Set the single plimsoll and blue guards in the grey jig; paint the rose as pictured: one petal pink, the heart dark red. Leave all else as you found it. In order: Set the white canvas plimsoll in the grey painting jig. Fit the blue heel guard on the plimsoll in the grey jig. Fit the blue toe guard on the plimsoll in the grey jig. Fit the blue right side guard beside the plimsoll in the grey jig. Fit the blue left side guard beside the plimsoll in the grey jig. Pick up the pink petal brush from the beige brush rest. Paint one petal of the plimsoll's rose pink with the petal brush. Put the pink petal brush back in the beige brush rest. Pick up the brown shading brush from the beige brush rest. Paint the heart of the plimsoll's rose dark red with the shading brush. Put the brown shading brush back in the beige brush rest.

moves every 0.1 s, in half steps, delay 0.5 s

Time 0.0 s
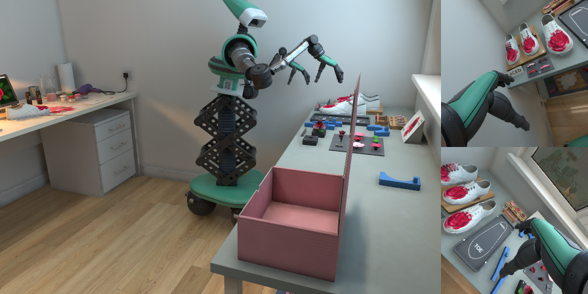C520 R638575710500600500599500489096t515488623i521606624m504606625r487607622l472604602e547562673 L622595814500600500401500510096t515512623i521394624m504394625r487393622l472396602e547611830

hold
R508506508500496500500t500505501i500495501m500495500r500495500l500497502
R520516520500490500500
R536528534500480500500i500495501m500495500r500495500l500497502
R550538546500468500500t500504500i500496500m500495500r500496500l500496502
R555542552500456500500t500509502i500496501m500498500
R555540552501448498500t500502500i500499500m500498500l500499501
R550536546501442498500m500499500l501500500
R545534543501438498500
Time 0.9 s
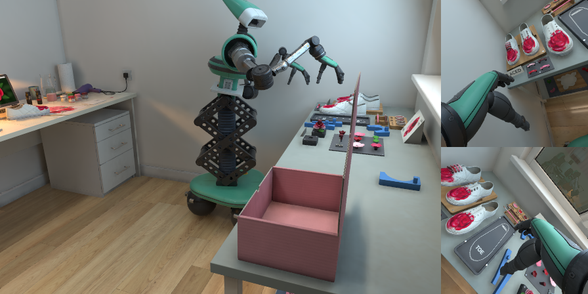C520 R641577713500600500600500494094t515492624i521601625m504602625r488602622l472602604e549564674 L622595814500600500401500510096t515512623i521394624m504394625r487393622l472396602e547611830

R543532540501438498500
R543530540501440498500
R546532543501440498500l499500500
R549536548501440498500
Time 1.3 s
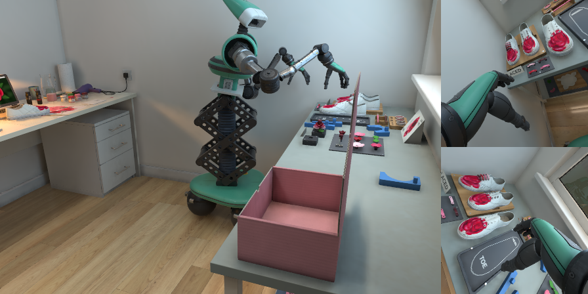C520 R652586724499600500596501527085t515498625i521597626m504599625r488599622l472599605e558569681 L622595814500600500401500510096t515512623i521394624m504394625r487393622l472396602e547611830

R553540551501446498500
R553544549498456499500
R543542540498470499500
R528534528499482498500l500502499
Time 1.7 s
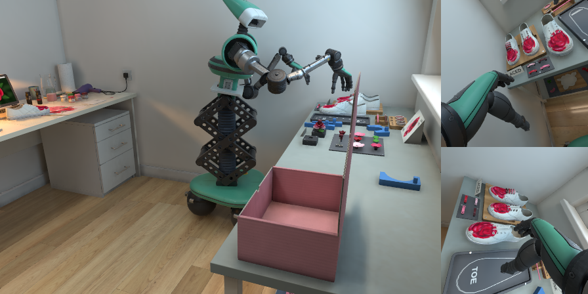C520 R661593732500600500575500566088t515496624i521598626m504598625r488599622l473599605e568571689 L622595814500600500401500510096t515512623i521394624m504394625r487393622l472396602e547611830

R515524514501490498500
L498498499
hold
hold
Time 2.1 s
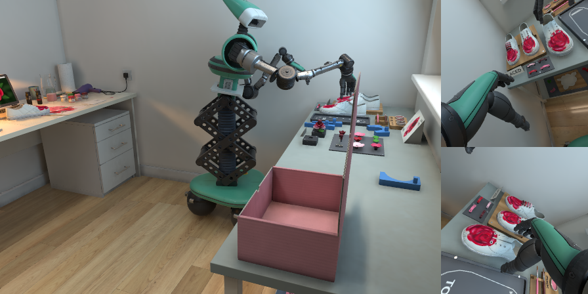C520 R672602743499600500546500589088t515496624i521598626m504598625r488599622l472597606e582569704 L622595814500600500401500510096t515512623i521394624m504394625r487393622l472396602e547611830

R500502500
R500518500
R501538498
R501558498
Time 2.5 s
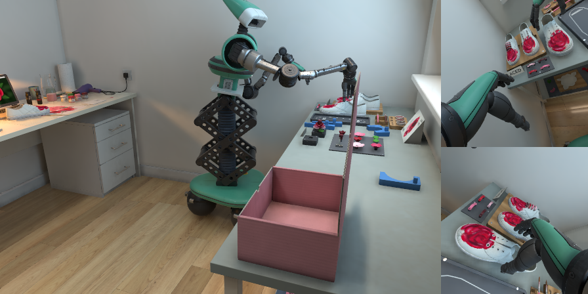C520 R675606746500600500540500591088t515496624i521598626m504598625r488599622l472597606e587568711 L622595814500600500401500510096t515512623i521394624m504394625r487393622l472396602e547611830

R501564498500502500500
R502556499
R502540499
R500522500
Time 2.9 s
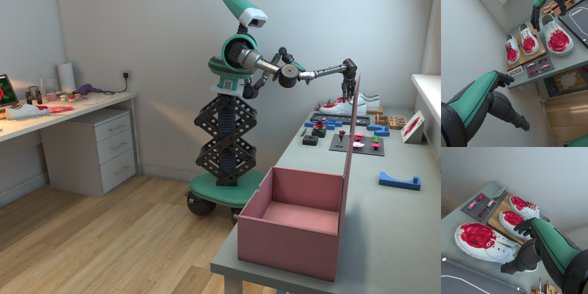C520 R675608746500600500541500591088t515496624i521598626m504598625r488599622l472597606e587568711 L622595814500600500401500510096t515512623i521394624m504394625r487393622l472396602e547611830

R500506500499500498500
hold
Rt500504500i500498500m500497500r500498500l500497501
R498500499t500506500i500496500m500495500r500495500l500495502
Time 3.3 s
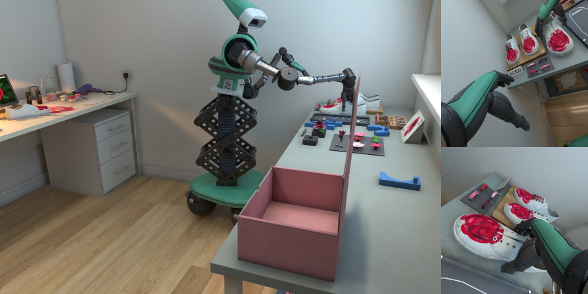C520 R675621745500600500541500591088t515496624i521598626m504598625r488599622l472597606e586572713 L622595814500600500401500510096t515512623i521394624m504394625r487393622l472396602e547611830

Rt500506500i500496500m500495500l500495502
Rt500506500i500496500m500495500r500495500l500494501
Rt500506500i500496500m500495500r500495500l499495500
Rt500506500i500496500m500495500r500495500
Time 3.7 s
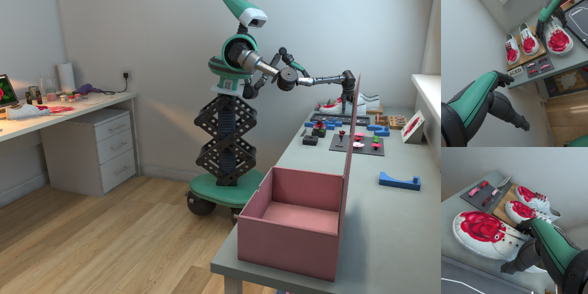C520 R676622745501600500541500591088t515496624i521598626m504598625r488599622l472597606e586573714 L622595814500600500401500510096t515512623i521394624m504394625r487393622l472396602e547611830

Rt500505500i500496500m500495500r500495500l499504499
Rt500505500i500496500m500495500r500495500l500506499
Rt500505500i500496500m500495500r500495500
Rt499500500i500496500m500495500r500495500
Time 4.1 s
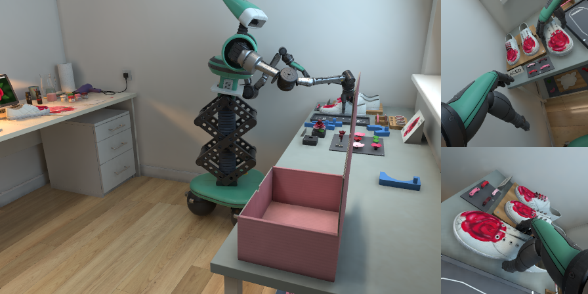C520 R675622745501600500541500591074t515503624i521593626m504592625r488593622l473587610e585573713 L622595814500600500401500510096t515512623i521394624m504394625r487393622l472396602e547611830

Rt500511500i500495500m500498500
Rt501524497i500490500m500495499l500501500
R500496500t502534494i500485500m500493499l499500500
R498482501m500492499r500495500
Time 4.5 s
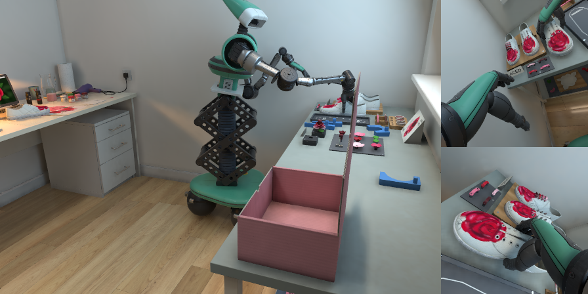C520 R675622745501600500541500591064t515509624i521589626m504586625r488587622l472591609e585573713 L622595814500600500401500510096t515512623i521394624m504394625r487393622l472396602e547611830

R493464504t502531493i500481498m500489498l500499500
R481454509i500480498m500487498l500499500
R468452512i500480498r500494499
R467460514t502529493r500494499l500498500
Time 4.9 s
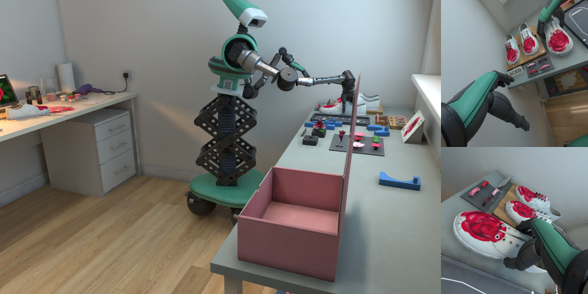C520 R675622745501600500541500591060t515512624i521587625m504585625r488584622l473589609e585573713 L622595814500600500401500510096t515512623i521394624m504394625r487393622l472396602e547611830

R475470510e488500476
R486486507
R495494503
Rt500529493r500495500l500499500
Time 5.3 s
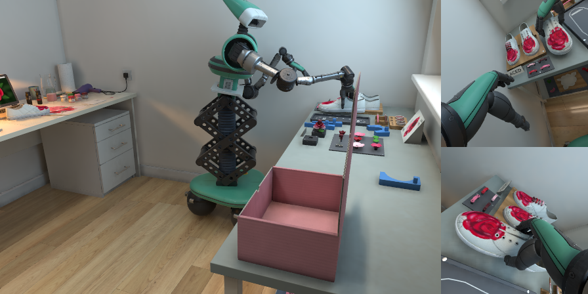C520 R673616747501600499541500591054t516515624i521585626m504584625r488582622l472588609e584573711 L622595814500600500401500510096t515512623i521394624m504394625r487393622l472396602e547611830

hold
R499498498
R496498482
R493500463
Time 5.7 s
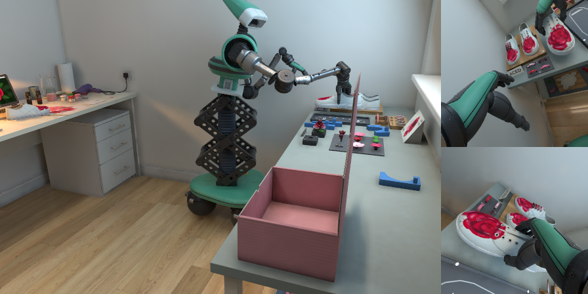C520 R669611748501600499541500591053t517516624i521584626m504582625r487581621l472586609e581574706 L622595814500600500401500510096t515512623i521394624m504394625r487393622l472396602e547611830

R489500441501498502500
R485500424501494502500t499529493m501491498l500499500
R485500407501492504500
R483500400501494504500
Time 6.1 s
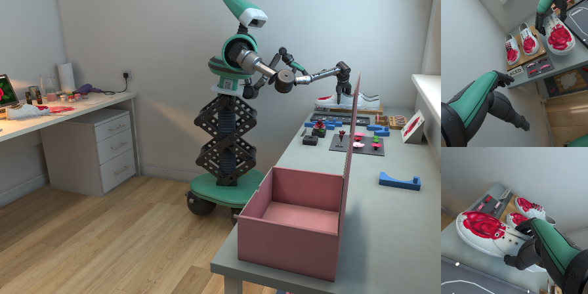C520 R668611748501600500541500591053t517516624i521584626m504582625r487580622l472585609e581574706 L622595814500600500401500510096t515512623i521394624m504394625r487393622l472396602e547611830

R483502409501496502500
R485506424
R489512447
R494514467
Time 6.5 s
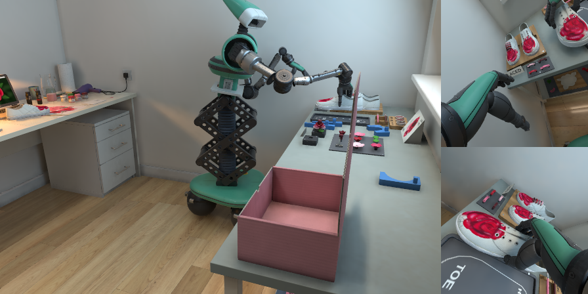C520 R666611735500600500539500592053t516516624i521584626m504582625r487580622l472584609e578574701 L622595814500600500401500510096t515512623i521394624m504394625r487393622l472396602e547611830

R498510485
hold
hold
Rt498529493r501495499l500499500
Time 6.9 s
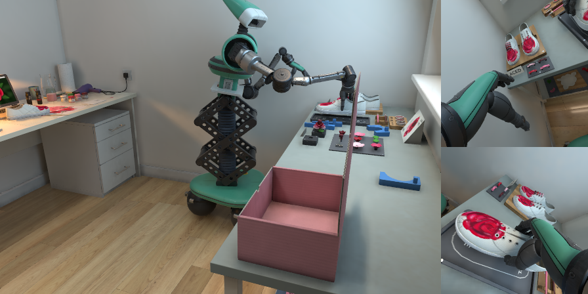C520 R663613716498600501537499593053t516515624i521584626m504582625r487580622l472584609e576572697 L622595814500600500401500510096t515512623i521394624m504394625r487393622l472396602e547611830

hold
hold
R498496501
hold
hold
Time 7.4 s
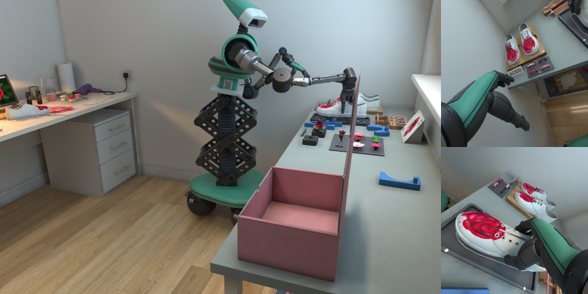C520 R662615714498600501537500593053t516516624i521584626m504582625r487580622l472584609e575571696 L622595814500600500401500510096t515512623i521394624m504394625r487393622l472396602e547611830

hold
R500500500t501529493i499484498l500499500
R500504500500502500500
R499508502500504500500
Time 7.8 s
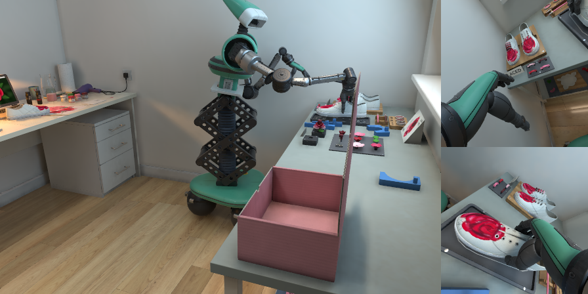C520 R662615714498600501537500593053t514516624i521584626m504582625r488581621l472583609e575572696 L622595814500600500401500510096t515512623i521394624m504394625r487393622l472396602e547611830

R498510501500504500500
R498510499
R500510500500502500500
R500510500
R500508500500502500500
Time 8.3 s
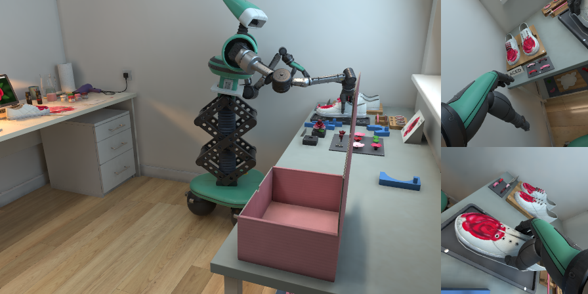C520 R662615714498600501538500593053t514516624i521584626m504582625r488581621l472582609e575572696 L622595814500600500401500510096t515512623i521394624m504394625r487393622l472396602e547611830

R500508500
R499510502
R498510501
R498508499
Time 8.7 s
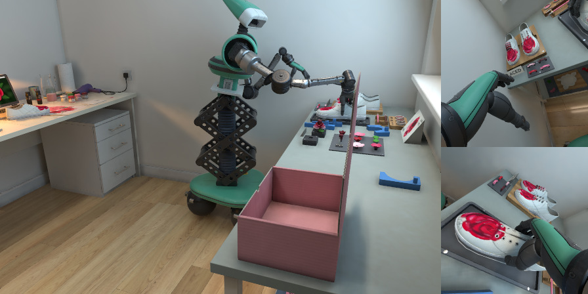C520 R662618714498600501539500592053t514516624i521584626m504582625r488581621l472582609e574573696 L622595814500600500401500510096t515512623i521394624m504394625r487393622l472396602e547611830

R498504499
R500498500
Rt502529493l500499500
R500498500
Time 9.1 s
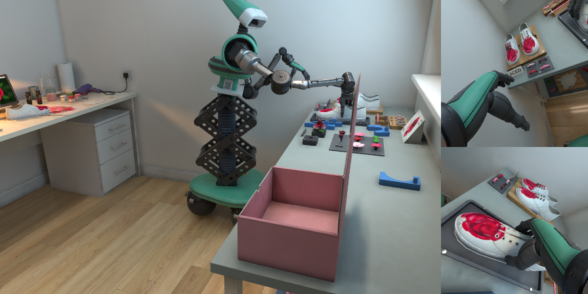C520 R662621714498600501540500592053t514516624i521584626m504582625r488581621l472582609e574574696 L622595814500600500401500510096t515512623i521394624m504394625r487393622l472396602e547611830

hold
hold
hold
R500494500
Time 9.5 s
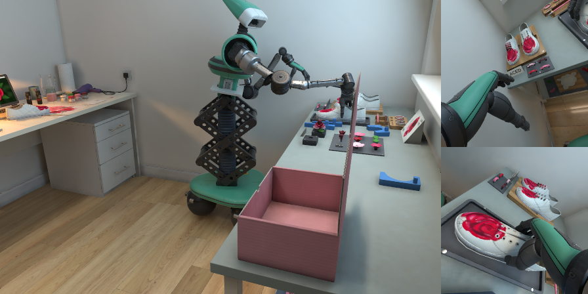C520 R662621714498600501540500592052t515516624i521584626m504582625r488581621l472582609e574574696 L622595814500600500401500510096t515512623i521394624m504394625r487393622l472396602e547611830

R500492500
R500492500500498500500
R500496500500496500500
R500500500
R500502500
hold
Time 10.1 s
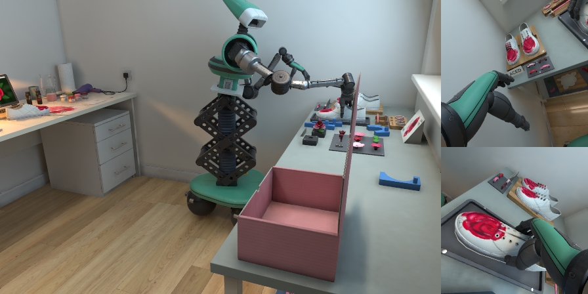C520 R662621714498600501540500592053t515516624i521584626m504582625r488580621l472581609e574574696 L622595814500600500401500510096t515512623i521394624m504394625r487393622l472396602e547611830

hold
hold
R499500502t500515498i500492500m500495500r500498500
Rt500501500i500500501m500499500r500499500
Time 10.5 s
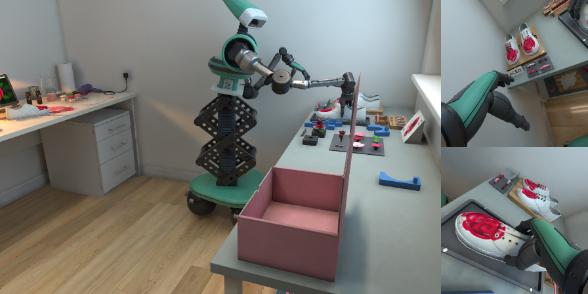C520 R662621714498600501538500592053t516515624i521584626m504582625r488580621l472581609e575574697 L622595814500600500401500510096t515512623i521394624m504394625r487393622l472396602e547611830

Rt500499500i500501500m500501500r500501500l500501500
Rt500499500i500501500m500502500r500502500l500502500
Rt500499500i500502500m500502500r500503500l500503500
Rt500499500i500502500m500503500r500503500l500503500
Rt500490500i500508500m500509500r500508500l501505500
Rt500485499i500513499m500511500r500510500l501508499
Rt500488499i500510499m500508500
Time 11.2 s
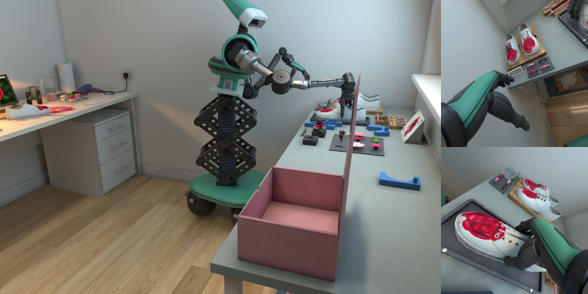C520 R662621714498600501538500592057t516513625i521585626m504583625r488581621l472581609e575574697 L622595814500600500401500510096t515512623i521394624m504394625r487393622l472396602e547611830

Rt500496500i500503500m500502500l500506498
R500490500i500497500m500498500l499504499
R500472500i500495500m500498500
R500448500t500501500
R498430499
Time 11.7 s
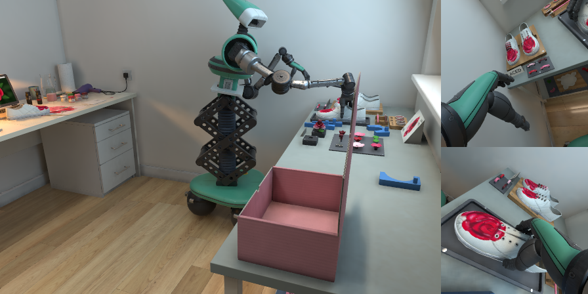C520 R662621714498600501538500592075t515504625i521594626m504592626r488590621l473589609e575574697 L622595814500600500401500510096t515512623i521394624m504394625r487393622l472396602e547611830

R498422499
R498422499
R500434500
R500448500
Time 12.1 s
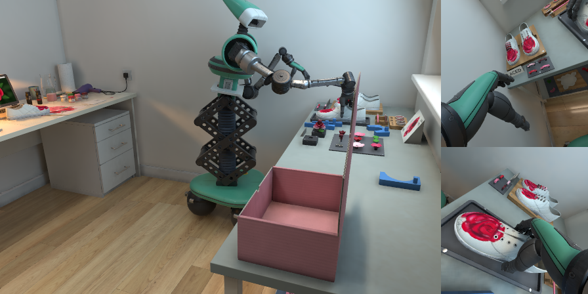C520 R662619714498600501538500592080t515499624i521595626m504594625r488593621l472594608e575573696 L622595814500600500401500510096t515512623i521394624m504394625r487393622l472396602e547611830

R500468500
hold
R500498500
hold
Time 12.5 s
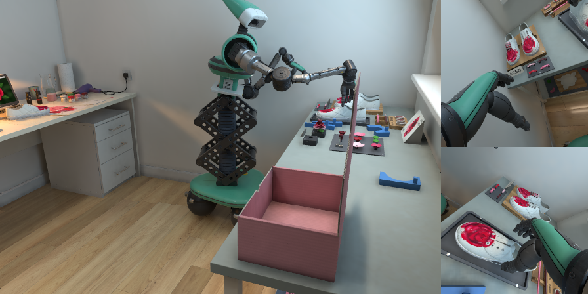C520 R662603714498600501538500592079t515500624i521594625m504593625r488593621l472593608e575569694 L622595814500600500401500510096t515512623i521394624m504394625r487393622l472396602e547611830

hold
Le504502507
Le511504521
hold
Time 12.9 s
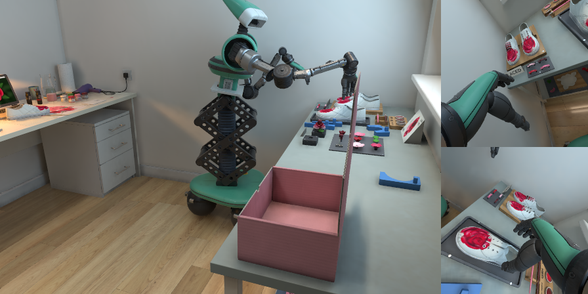C520 R662596714498600501538500592079t515500624i521594625m504593625r488593621l472593608e577566694 L622595814500600500401500510096t515512623i521394624m504394625r487393622l472396602e547611830

hold
hold
hold
B503495500
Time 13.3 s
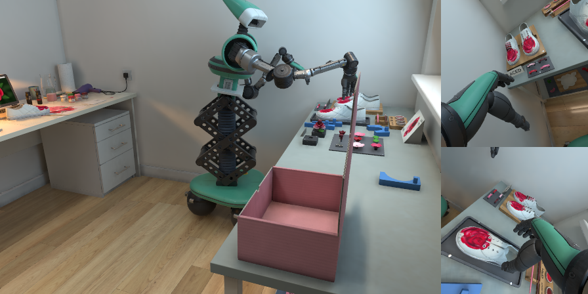C520 R662596714498600501538500592079t515500624i521594625m504593625r488593621l472593608e577566694 L622595814500600500401500510096t515512623i521394624m504394625r487393622l472396602e547611830

B509485499
B517472499
B523461499
B528453499
B531448498
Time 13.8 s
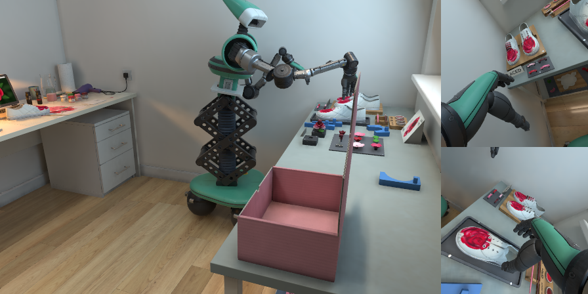C520 R662596714498600501538500592079t515500624i521594625m504593625r488593621l472593608e577566694 L622595814500600500401500510096t515512623i521394624m504394625r487393622l472396602e549612832

B533446498
B532448498
B530451498
B526457498
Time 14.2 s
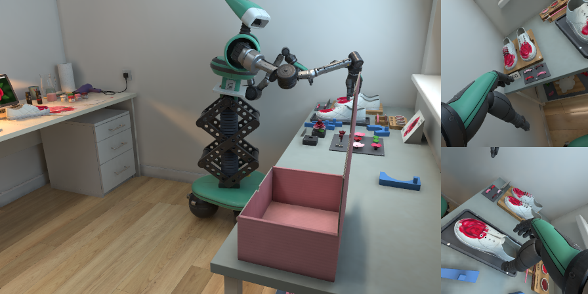C520 R667595703498600501538500592079t515500624i521594625m504593625r488593621l472593608e581566683 L627595803500600500401500510096t515512623i521394624m504394625r487393622l472396602e554612821

B520466499
B513478499
B506490499
hold
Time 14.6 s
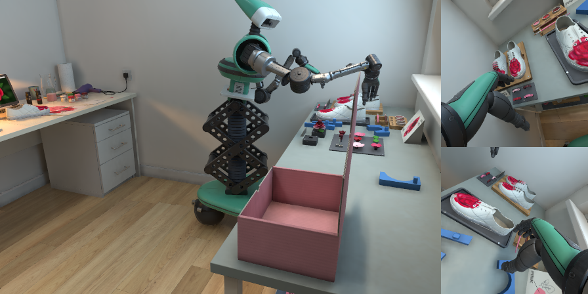C520 R678596678498600501539500592079t515500624i521594625m504593625r488593621l472593608e592566659 L638595778500600500401500511096t515512623i521394624m504394625r487393622l472396602e565612798

hold
hold
hold
hold
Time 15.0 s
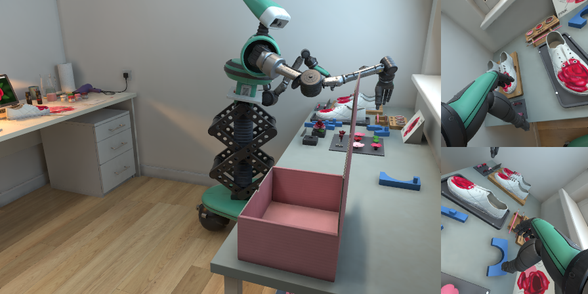C520 R685597661498600502539499592079t515500624i521594625m504593625r488593621l472593608e598566643 L646595761499600501401499511096t515512623i521394624m504394625r487393622l472396602e572612782

hold
hold
hold
Ri500501500m500497499
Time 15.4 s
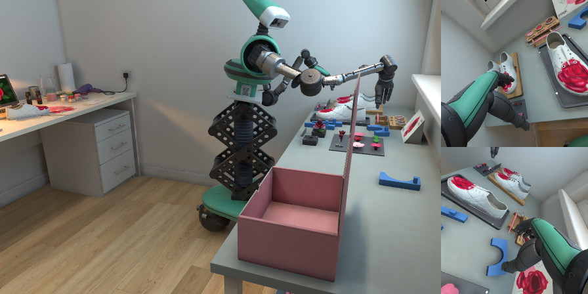C520 R684596662498600501539500592079t515500624i521594625m504593625r488593621l472593608e599566643 L646595762500600500401500511096t515512623i521394624m504394625r487393622l472396602e572612781

Rt499496500i498505500m500478493r500487499l500497501
Rt500492500i496509500m501460478r501462487l503472502
Rt500489499i495510499m502458460r502450463l507449484
Rm502472457r502461450l506451459
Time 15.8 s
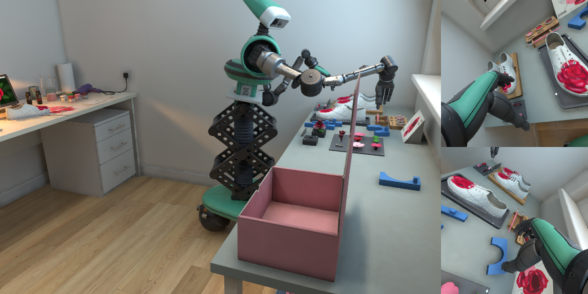C520 R684596661498600501539500592079t515500624i521594625m504593625r488593621l472593608e599566643 L646595762500600500401500512096t515512623i521394624m504394625r487393622l472396602e572612781

Rt500496499i498503499r501484461l502474454
Rr501497482l501495469
Rm500499496
Rt500501500i500498500r500500496l501501494
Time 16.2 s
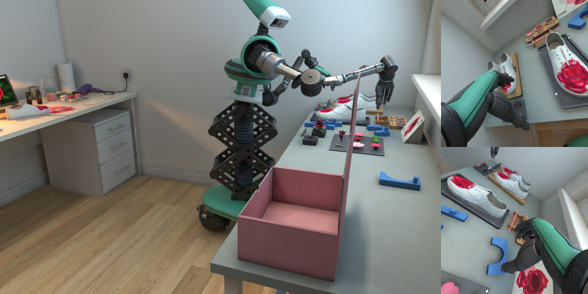C520 R685596661498600501539500592074t515496624i519599625m504572618r488578619l473586610e599566643 L646595762500600500401500512096t515512623i521394624m504394625r487393622l472396602e572612781

R501504498500504500500t500507501i500492501
R504508493499508502500t500511501i500489501r500500497
R507510489501514502500t500515501i500486501
R507510489501518502500t500513500i500486500
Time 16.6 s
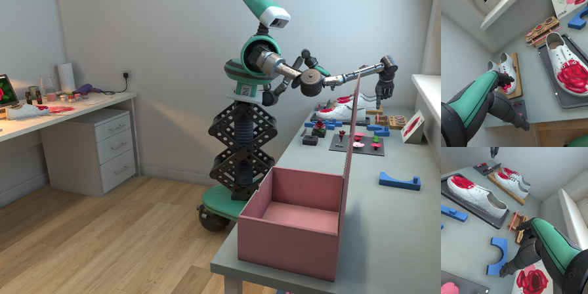C520 R684596661498600501539500592071t515488623i515605624m506544576r490540570l478538565e599566643 L646595762500600500401500512096t515512623i521394624m504394625r487393622l472396602e572612781

R505512489501522502500t500512500i500487500
R506512487501526502500t500513500i500487500
R507510487503530503500t500513500i500487500
R507510489503534503500t500511500i500488500
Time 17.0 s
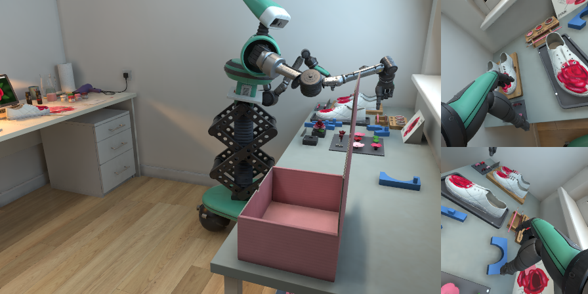C520 R685597660498600501542500591061t515495624i515598625m506543574r490540566l479539560e598566642 L646595762500600500401500512096t515512623i521394624m504394625r487393622l472396602e572612781

R506510491503536503500t500509500i500490500
R505510489503536503500t500508500i500496500
R507508489505536503500t500502500i500497500
R507508489505536503500t500504500
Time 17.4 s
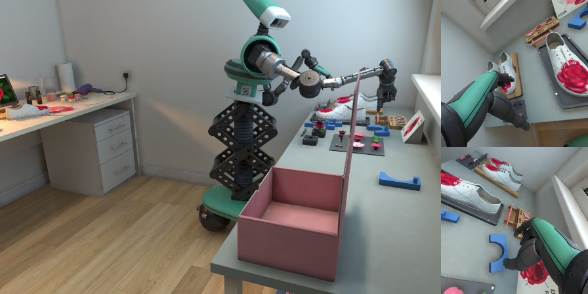C520 R686599658496600503556500583037t515510624i515581625m506543574r490540566l479539559e597568641 L646595762500600500401500512096t515512623i521394624m504394625r487393622l472396602e572612781

R504508491505536503500t500504499i500494499
R504508491505536503500t500501500i499500500
R504508491506536502500t500505499i500496499
R505508489504536501500t500500501i500502500
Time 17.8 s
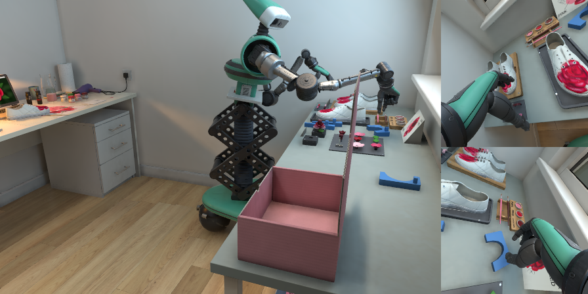C520 R688602656494600507575500566018t515523625i515569625m506543574r490540566l479539559e593570639 L646595762500600500401500512096t515512623i521394624m504394625r487393622l472396602e572612781

R505510489504534501500
R507510489506534502500
R507512489506530502500t500499500
R507512489504526501500
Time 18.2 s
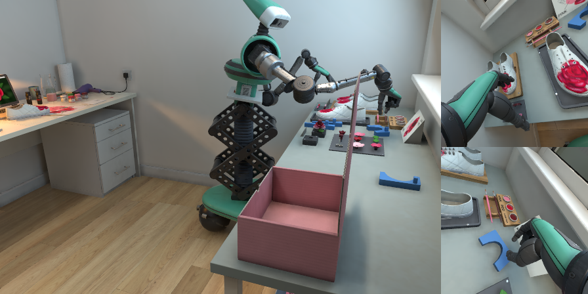C520 R689604654494599512590500544013t515527624i515565625m506543574r490540566l479539559e589573638 L646595762500600500401500512096t515512623i521394624m504394625r487393622l472396602e572612781

R506512491502522501500e491500494
R504514493502520501500e491500496
R502514494502516499500
R501512498502510499500
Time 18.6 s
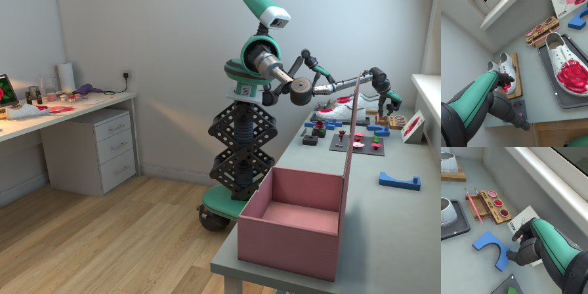C520 R690606652497598517598500520013t515527625i516567625m506543574r490540566l479539559e586575636 L646595762500600500401500512096t515512623i521394624m504394625r487393622l472396602e572612781

R501508498500506500500
hold
hold
hold
